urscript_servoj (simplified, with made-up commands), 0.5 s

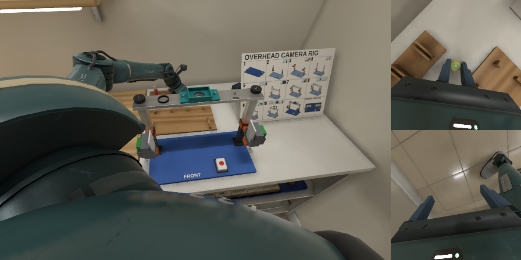R joints 17 39 -108 55 -158 15 -138, 137 -355 429, 0 -1 -100, -66 76 -1, 110. L joints 67 65 -92 56 -70 38 -29, 556 552 811, 49 -8 -87, -16 -99 -1, 23. Torso joints 401. Base. Head 43 49. Camera 87 53 1327, 48 45 -75, 68 -73 0
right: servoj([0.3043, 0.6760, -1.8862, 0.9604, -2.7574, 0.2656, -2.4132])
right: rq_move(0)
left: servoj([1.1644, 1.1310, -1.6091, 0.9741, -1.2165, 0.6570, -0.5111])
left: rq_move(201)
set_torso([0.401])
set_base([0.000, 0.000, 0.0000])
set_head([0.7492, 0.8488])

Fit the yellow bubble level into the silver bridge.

right: servoj([0.3048, 0.6758, -1.8871, 0.9602, -2.7564, 0.2654, -2.4136])
left: servoj([1.3065, 1.3617, -1.6479, 1.3815, -1.4601, 0.7174, -0.2065])
left: rq_move(255)
set_base([0.000, 0.000, 0.0001])
